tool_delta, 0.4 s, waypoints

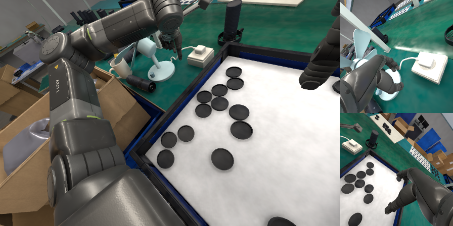R 138 97 120, 0 100 0, 67 0 74, 96, tips 15 -12 123, 21 106 124, 4 106 125, -13 107 122, -28 104 102. L -47 285 478, -1 100 8, 23 8 -97, 41, tips 15 -19 125, 24 -75 126, 7 -75 125, -10 -40 66, -21 -39 59. Camera 373, -24 82 52, 96 29 0

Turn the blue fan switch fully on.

R500500500 L460504503507491451501t499502500i500501500m500501500r500500500l500500500
